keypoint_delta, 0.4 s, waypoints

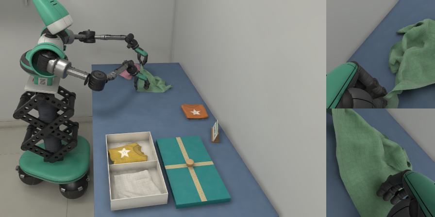R -97 968 1859, -1 100 0, 90 1 44, 48, tips 15 16 124, 21 78 125, 4 79 125, -13 79 121, -28 81 109. L -102 886 2080, 0 100 0, -99 0 11, 0, tips 14 -46 122, 22 -51 126, 5 -44 124, -12 -47 122, -28 -49 109. Base. Camera 990, 4 52 85, 100 -7 0

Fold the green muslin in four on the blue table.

R501502500504500503495500499t500500500i500500500m500500500r500500500l500500500 L500500500t507466478i496526487m501509495r500500500l500500500 B500500500
